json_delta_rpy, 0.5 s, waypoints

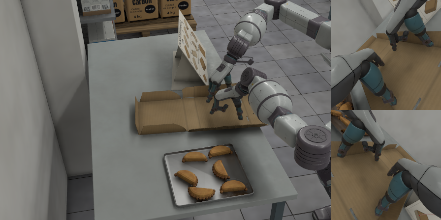R 667 -280 45, 0 0 -100, 94 34 0, 81, tips 21 -13 152, 22 123 155, 9 54 93. L 681 -130 45, 1 1 -100, -85 53 0, 80, tips 21 12 152, 22 -122 155, 8 -54 93. Base. Camera 1153 1310 1195, -11 -79 -60, -98 17 -5

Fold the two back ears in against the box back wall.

{"right": {"position": {"x": -0.7, "y": -0.1, "z": -12.5}, "rotation": {"roll": 0.0, "pitch": -0.2, "yaw": 0.0}, "grip": 0.67, "thumb": {"thumb_x": 0.1, "thumb_y": 0.7, "thumb_z": 0.2}, "index": {"index_x": -0.2, "index_y": 5.2, "index_z": -2.0}, "middle": {"middle_x": 0.0, "middle_y": 0.0, "middle_z": 0.1}}, "left": {"position": {"x": -1.1, "y": 0.1, "z": -12.0}, "rotation": {"roll": -0.1, "pitch": 0.0, "yaw": 0.0}, "grip": 0.68, "thumb": {"thumb_x": 0.2, "thumb_y": 0.3, "thumb_z": -0.1}, "index": {"index_x": -0.1, "index_y": -5.3, "index_z": -2.0}, "middle": {"middle_x": 0.0, "middle_y": -0.1, "middle_z": 0.0}}, "base": {"forward": -0.1, "left": -0.1, "turn_left": 0.0}}
